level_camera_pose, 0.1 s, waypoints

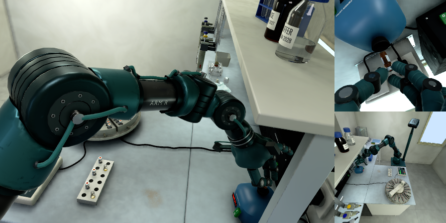R 320 481 458, 65 76 -6, 45 -33 83, 1, tips 0 -12 144, 35 86 141, 12 10 146, -12 4 145, -35 86 141. Camera 1525, 6 55 83, 99 -11 0
R580620364565576494545467583001t500500500i500500500m500500500r500500500l500500500

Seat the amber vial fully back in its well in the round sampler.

R567617370565576494545467583000t500503499i500498502m500495498r500502500l500498502
